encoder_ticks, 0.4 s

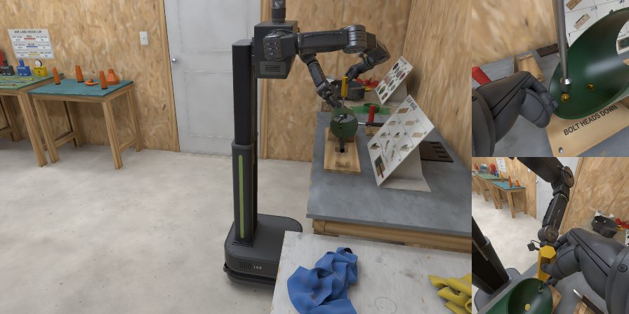R joints 97 -4 -116 66 -21 70 126, 385 131 1171, -50 -19 -84, -37 93 1, 11, tips 12 26 103, 12 61 104, 5 38 52, -9 36 47, -19 36 42. L joints 35 64 -89 117 -12 -29 116, 378 158 949, 1 -50 -86, -100 3 -3, 0, tips 17 -37 68, 16 -33 101, 5 -36 63, -9 -34 55, -19 -32 50. Torso joints 924. Base. Camera 270 -1672 1595, -23 87 -43, 97 24 -3
3149,2001,733,2794,1809,2849,3480,11,12,26,103,12,61,104,5,38,52,-9,36,47,-19,36,42,2447,2780,1030,3385,1907,1719,3365,0,17,-37,68,16,-33,101,5,-36,63,-9,-34,55,-19,-32,50,924,0,0,2048

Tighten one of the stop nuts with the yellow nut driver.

3141,1999,741,2790,1797,2853,3483,0,19,62,82,21,18,80,5,38,52,-9,36,46,-18,36,42,2444,2776,1031,3379,1903,1720,3367,0,17,-37,68,14,-39,104,5,-36,63,-9,-34,55,-19,-32,50,925,0,0,2048
